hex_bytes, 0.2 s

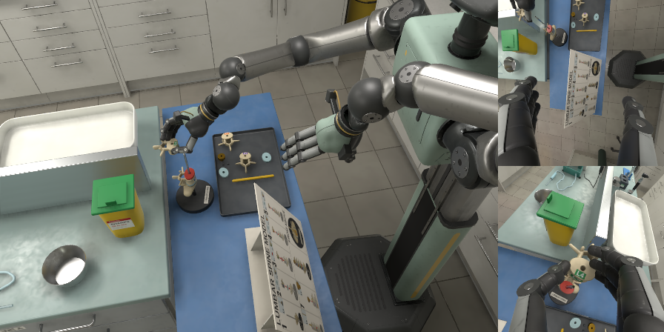R -272 959 835, -74 65 -14, -42 -30 86, 28, tips 0 -25 145, 23 19 146, 0 21 146, -23 27 147. L 122 733 586, -28 93 23, 96 25 13, 126, tips 0 76 145, 23 -74 147, 0 -74 147, -23 -74 147. Base. Camera 1274, -3 79 61, 100 4 0

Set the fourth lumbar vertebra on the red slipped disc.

7F47FA7FE7FE80A7ECE4C8008008008008008008008008008008008007FF7FC802800800800000800800800800800800800800800800800800800800800
